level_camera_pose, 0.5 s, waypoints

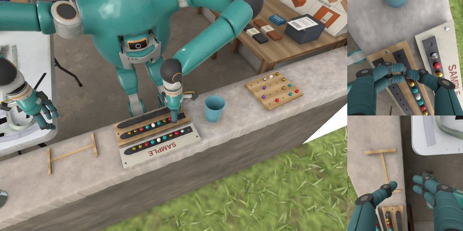R -462 556 380, 1 100 1, -35 -1 94, 33, tips 0 -25 145, 12 24 146, -12 24 147. L -25 635 442, 0 100 1, -7 1 -100, 2, tips 0 10 129, 12 -9 131, -12 -8 130. Base. Camera 679, -4 82 57, 100 5 0
R384639345501600501465499594033t500500500i500500500m500500500 L494659360500600501493501400002t500500500i500500500m500500500 B500500500

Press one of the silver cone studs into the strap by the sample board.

Rt500499500i500499500 L494660361500600500493500400000t500498499i500502499
